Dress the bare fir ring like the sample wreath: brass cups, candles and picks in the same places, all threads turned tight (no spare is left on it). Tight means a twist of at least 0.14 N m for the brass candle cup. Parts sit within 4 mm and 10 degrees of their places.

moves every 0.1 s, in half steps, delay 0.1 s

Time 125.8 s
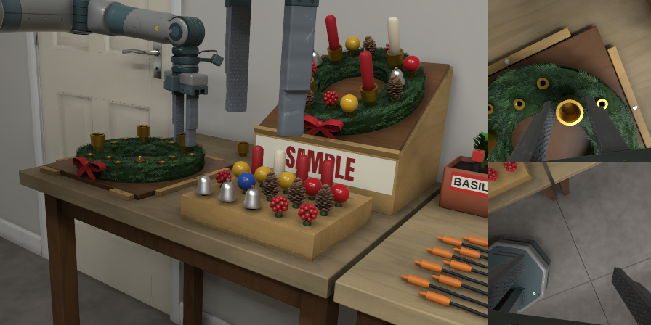C516 R507527384500600500539500408128e462443313 L468575555500600500569500427046e392499594

L498498499500346500500
L498498499500344500500e503500499
L498498499500344500500
L498498499500344500500
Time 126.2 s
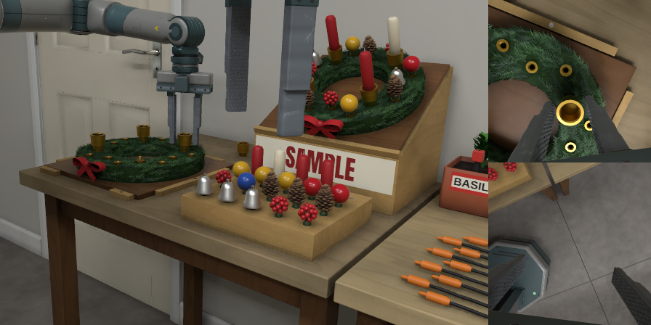C516 R507527384500600500539500408128e462443313 L468575556500600500599500510046e392499594

L498498499500346500500
L498498499500346500500e500500500
L500498500500346500500
L500498500500344500500
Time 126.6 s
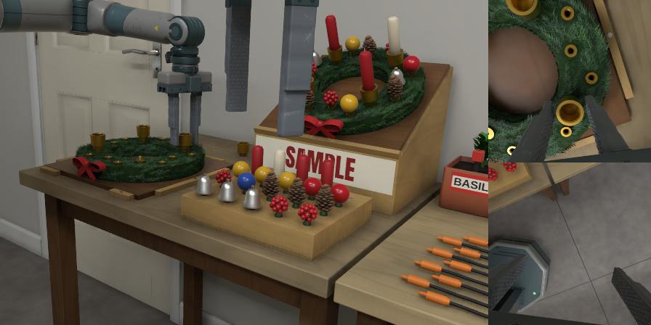C516 R507527384500600500539500408128e462443313 L468575555500600500569501573046e392500594

L497498501500344500500
Re504500506 L497498501502344501500e503498499
L497498501502346501500
L498500499502346501500
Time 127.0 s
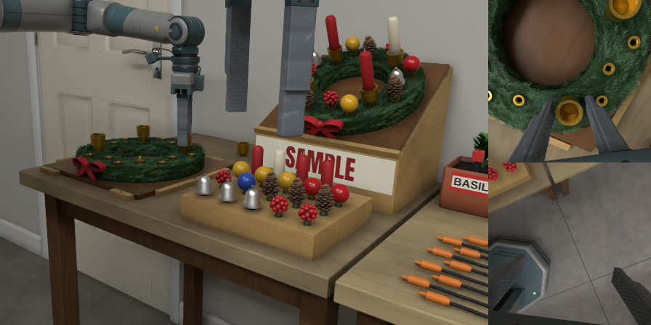C516 R507527384500600500539500408128e462443313 L468575556500600500494500600046e392500594

L498498499501346498500
L498498499501344498500e501500498
L498498499501344498500
L498498499500344500500
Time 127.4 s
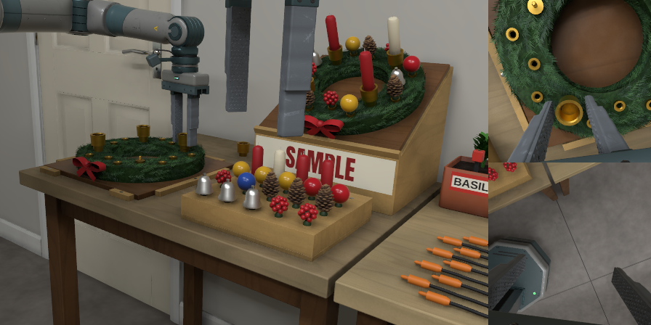C516 R507527384500600500539500408128e462443313 L468575556500600500417500556046e392500594

L498498499500346500500
L498498499500346500500e505500498
L498500499500346500500
L498498499500352500500
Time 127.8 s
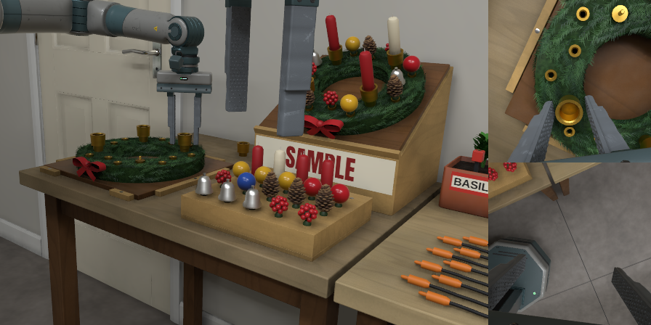C516 R507527384500600500539500408128e462443313 L468575556500600500402500479046e392500594

L498498499500390500500
L498498499500434500500
hold
L498498499500490500460
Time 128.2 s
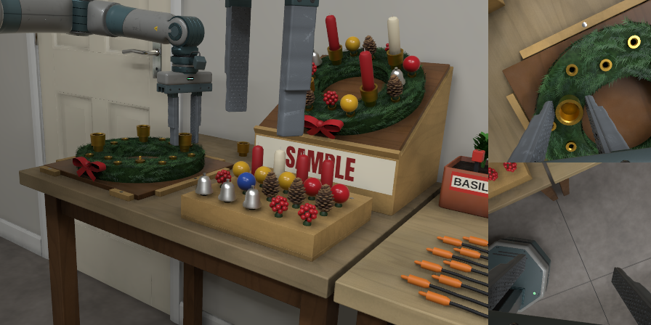C516 R507527384500600500539500408128e462443313 L468575556500600500422500437046e392500594

L498498499500498500460
L498498499500500500460
L498498499500500500490
L498498499500508500490
L498498499500544500490e500494500
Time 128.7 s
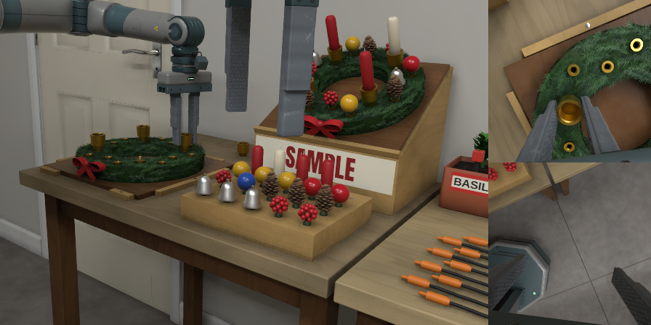C516 R507527384500600500539500408128e462443313 L468575556500600500423500436034e392500594

L498498499500590500500
L498498499500626500500
L498498499500644500500
L498498499500650500500e500498500
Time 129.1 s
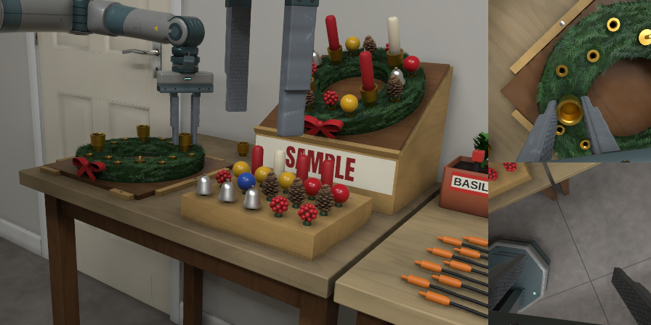C516 R507527384500600500539500408128e462443313 L468575556500600500403500474034e392500594

L498500499500654500500
L498500499500654500500
L498500499500656500500
L498500499500656500500e501498498
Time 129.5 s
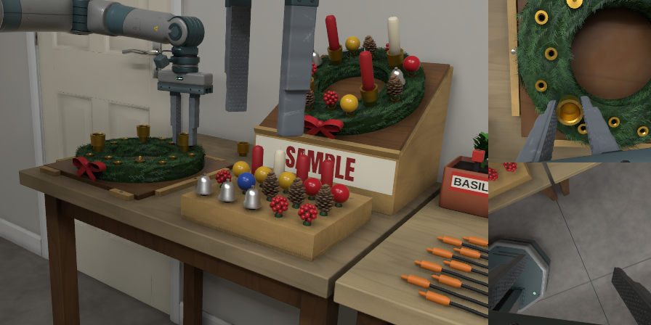C516 R507527384500600500539500408128e462443313 L468575556500600500420500560034e392500594

L497500501500656500500
L497500501500654500500
L497500501500654500500
L497500501500654500500
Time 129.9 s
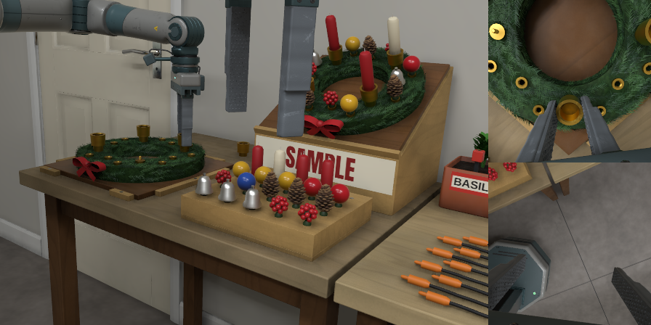C516 R507527384500600500539500408128e462443313 L468575555500600500479500598034e392499594

L497500501500656500500e505500498
L497500501500656500500
L497500501500656500500
L497500501500656500500
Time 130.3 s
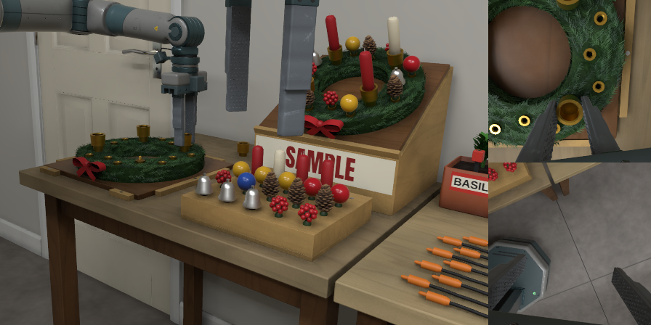C516 R507527384500600500539500408128e462443313 L468575555500600500556500583034e392500594

Re504500506 L497500501500654500500e505496498
L497500501500654500500
L497500501500654500500
L497500501500656500500
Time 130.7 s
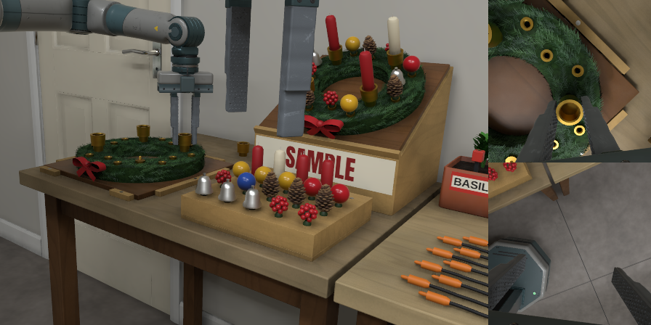C516 R507527383500600500539500408128e462442313 L468575555500600500600500506034e392499594

L497500501500656500500
Re503502503 L497500501500656500500e505498498
L497500501500654500500
L497500501500654500500
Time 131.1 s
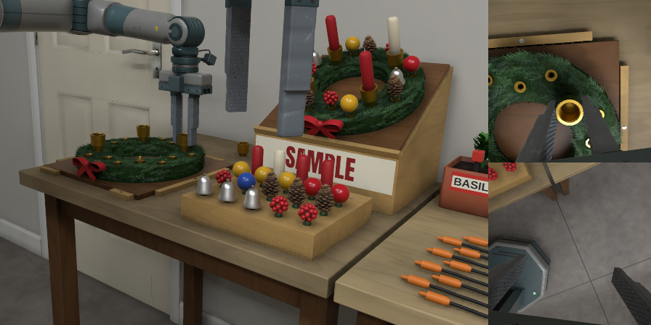C516 R507527384500600500539500408128e462443313 L468575555500600500579500439034e392500594

L497500501500654500500
L497500501500656500500e500498500
L497500501500648500500
L497500501500610500500
